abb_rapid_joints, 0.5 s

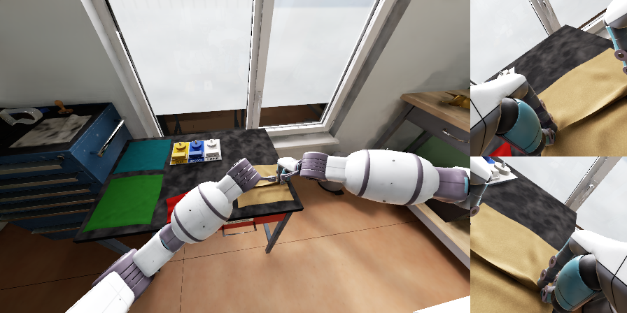R joints 79 72 -81 124 30 -58 70, 608 -311 820, 0 0 -100, 100 -3 0, 0, tips 21 47 152, 34 59 154, 6 60 152. L joints 55 11 -56 112 2 -98 55, 612 -118 820, 0 0 -100, -100 3 0, 0, tips 20 -49 151, 29 -61 154, 7 -59 152. Torso joints 465. Base. Head -10 45. Camera 202 -14 1427, 70 -12 -71, -17 -99 0
T_ROB_R: MoveAbsJ [78.9,71.5,-81.1,123.8,30.2,-58.3,70.5], vmax, fine, tool0;
T_ROB_R: g_MoveTo 0.0;
T_ROB_R: Set_thumb [21.4,46.5,152.1];
T_ROB_R: Set_index [34.3,59.1,153.9];
T_ROB_R: Set_middle [6.2,60.1,152.5];
T_ROB_L: MoveAbsJ [55.1,11.4,-55.9,111.9,1.5,-97.6,55.4], vmax, fine, tool0;
T_ROB_L: g_MoveTo 0.0;
T_ROB_L: Set_thumb [20.1,-49.1,151.5];
T_ROB_L: Set_index [28.8,-60.6,154.2];
T_ROB_L: Set_middle [6.8,-58.9,151.7];
Set_torso [464.7];
Set_base [0.0,0.0,0.0];
Set_head [-9.9,45.1];

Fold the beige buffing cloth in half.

T_ROB_R: MoveAbsJ [79.9,72.0,-80.2,124.9,32.3,-59.7,69.4], vmax, fine, tool0;
T_ROB_R: Set_thumb [24.4,70.6,142.9];
T_ROB_R: Set_index [28.3,43.7,146.4];
T_ROB_R: Set_middle [6.4,54.7,150.2];
T_ROB_L: MoveAbsJ [55.9,11.0,-55.2,113.0,2.0,-99.5,54.7], vmax, fine, tool0;
T_ROB_L: Set_thumb [24.2,-70.2,142.7];
T_ROB_L: Set_index [28.5,-43.3,146.4];
T_ROB_L: Set_middle [6.7,-53.9,149.7];
Set_base [0.0,0.1,0.0];
Set_head [-9.8,45.0];
